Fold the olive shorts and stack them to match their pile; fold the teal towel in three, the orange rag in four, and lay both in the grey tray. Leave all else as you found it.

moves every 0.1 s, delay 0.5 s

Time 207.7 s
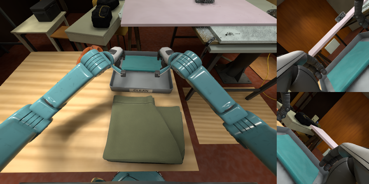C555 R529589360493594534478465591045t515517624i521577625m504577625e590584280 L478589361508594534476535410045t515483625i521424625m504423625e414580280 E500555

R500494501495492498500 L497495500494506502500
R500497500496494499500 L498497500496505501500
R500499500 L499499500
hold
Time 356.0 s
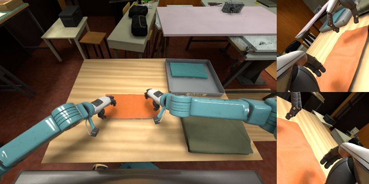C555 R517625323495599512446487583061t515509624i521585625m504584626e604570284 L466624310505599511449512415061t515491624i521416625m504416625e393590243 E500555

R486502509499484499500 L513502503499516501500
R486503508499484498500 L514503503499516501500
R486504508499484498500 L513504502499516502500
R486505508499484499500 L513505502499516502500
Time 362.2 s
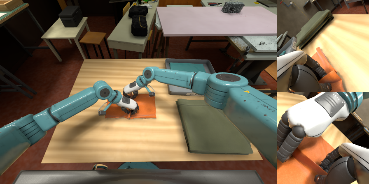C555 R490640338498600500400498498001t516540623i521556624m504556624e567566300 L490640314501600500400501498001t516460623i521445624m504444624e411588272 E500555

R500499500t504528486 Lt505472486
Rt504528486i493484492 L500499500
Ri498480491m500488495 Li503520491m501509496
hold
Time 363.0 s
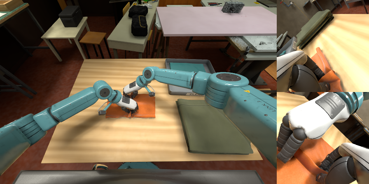C555 R490640337498600500400498498000t515542623i524554625m504556625e567566300 L490640314502600500400502498000t513460623i517445624m504446624e411588272 E500555

R501497502 L500497498
R501492501t506529485 L500492498
R501485502 L500486499
R500481502501500499500i499479490 L500482499500500501500
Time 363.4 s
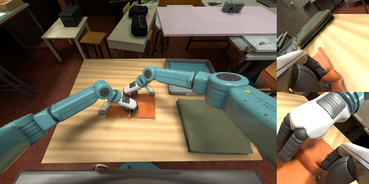C555 R490640337498600499400498498000t513541623i522554625m502555625e567566300 L490640315502600500400502498000t516460623i522446624m505446624e411588272 E500555

R500479502 L500480499
R500478502 L500479498
R501479502m503488494 L500480499
R501482502 L500482499
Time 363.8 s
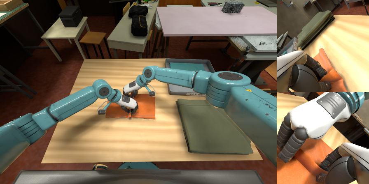C555 R490637337498600499400498498000t513542623i520554625m502555625e568564301 L491636314502600500400502498000t516460623i522445624m504446624e410587273 E500555

R501486502500500499500 L500486498499500501500
R500488502m500487494 L500489498
R500492502 L500493499
hold
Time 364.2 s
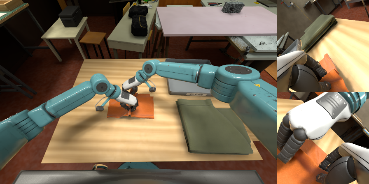C555 R490628337499600500400499498000t513542623i521554625m503555625e571559302 L490628315501600501400501498000t516460623i522445624m504446624e409585275 E500555

Rt506530485
hold
hold
R500495501e501494502 L501496498
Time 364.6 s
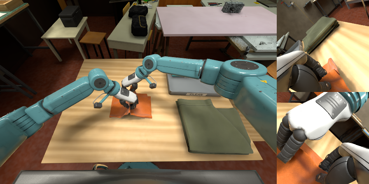C555 R490623337500600500400500498000t513541623i521554625m504555626e571556303 L490623315500600500400500498000t516460623i522445624m504446624e409583276 E500555

R500489501e503490503 L501490498500500500500e497494504
R501482502501500500500 L500483498501500500500
R501477502502500500500 L500477499
R501474502 L500474499501500500500
R500473502502500500500 L500473499501500500500
R500473502502500500500 L500474499502501500500
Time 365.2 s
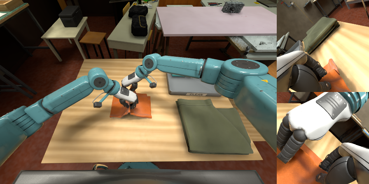C555 R490622337500600500400500498000t513541623i521554625m504555626e572554304 L491622314500600500400500498000t516460623i522445624m504446624e408582277 E500555

R500473503503501500500 L500474500502501500500
R501473504503501500500e504481502 L500474501503500500500
R501472505504500500500e504480501 L500473502503500500500
R501473506504500500500e503482501 L500473503504500500500
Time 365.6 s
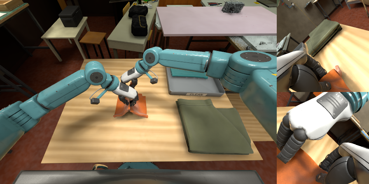C555 R490613337500600502400500498000t513542623i521554625m504555626e574549305 L490612315500600502400500498000t516460623i522445624m504446624e407578280 E500555

R500473507505500500500 L500473504504500500500
R501475508505500500500 L500474505504500500500
R501475509505500500500 L500475506504500500500i497520491
R501477512504500500500 L501477508504500500500
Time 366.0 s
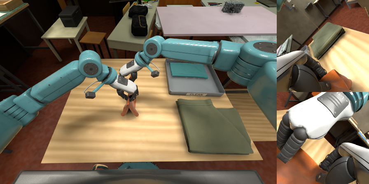C555 R490600338500600507400500498000t513542623i521554625m504555626e576541305 L490600316500600507400500498000t516460623i522445624m504446624e407574283 E500555

R500479515504500500500 L500478512504500500500
R500482517504500500500 L500481514504501500500t504470485
R500484517504500500500 L500484514503501500500m500511495
R501488515504500500500 L501488512503500500500
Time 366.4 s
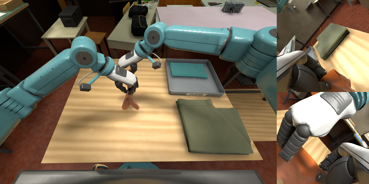C555 R490591341500599512400500498000t513542623i521554625m504555626e577535305 L490591318500599512400500498000t516460623i522445624m504446625e407569286 E500555

R501491513 L500491510
R501494509502500500500 L500494506502500500500i496519491
Lt504469485
hold
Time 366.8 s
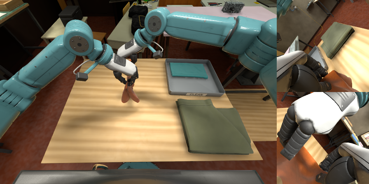C555 R490583346499598517400500498000t513541623i521554625m504555626e575532306 L490583324500598518400500498000t516461623i524447625m504445625e409565289 E500555

Li498520490m502511495
Li499521490
Lt505469484
Lt505468484m501512494
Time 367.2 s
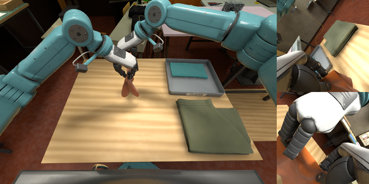C555 R490579350499598520400500498000t513541623i521554625m504555626e574532306 L490579328500598521400500498000t515461623i521447625m503446625e410563291 E500555

hold
hold
Li500522489
hold
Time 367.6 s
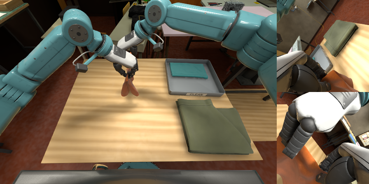C555 R490579350499598520400500498000t513541623i521554625m504555626e574532306 L490579328500598521400500498000t514461624i520446625m504446625e410563291 E500555

hold
hold
hold
hold
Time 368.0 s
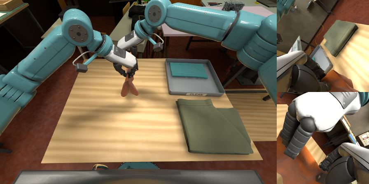C555 R490579351499598521400500498000t513541623i521554625m504555626e574532306 L490579328500598521400500498000t514461624i520446625m502447625e410563291 E500555

B500499500
B500492500
B500481500
B499468500
B499456500
